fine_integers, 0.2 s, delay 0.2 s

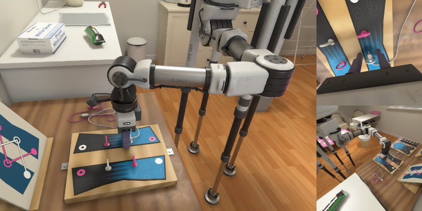R 710 3 37, 1 0 -100, -59 -81 0, 41. Base. Camera 1027 369 505, -64 -50 -58, -65 76 6
71009,303,3691,-29835,9756,-93,4115,0,0,0

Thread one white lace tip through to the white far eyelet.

70999,311,3694,-29849,9738,-116,0,12,-8,-1
